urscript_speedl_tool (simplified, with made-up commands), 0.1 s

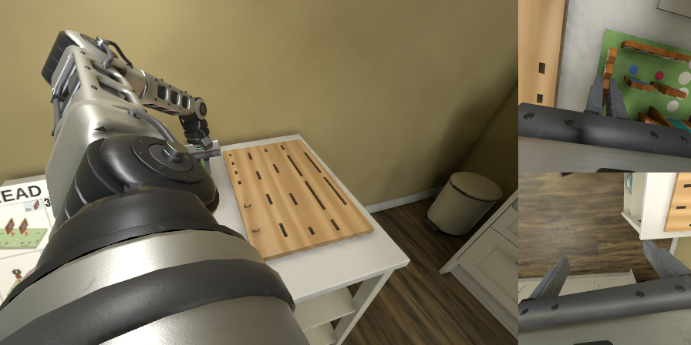R 305 172 113, 0 100 0, -44 0 90, 110. L -162 460 538, 8 96 -25, -96 1 -28, 7. Base. Head 64 39. Camera 519, 0 63 78, 100 0 0

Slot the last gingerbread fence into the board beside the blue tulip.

right: speedl(in_tool([0.000, 0.000, 0.000, 0.00, 0.00, 0.00]), a=5)
right: rq_move(0)
left: speedl(in_tool([-0.010, -0.001, 0.001, 0.00, 0.00, 0.00]), a=5)
left: rq_move(255)
set_base([0.000, 0.000, 0.00])
set_head([0.00, 0.00])
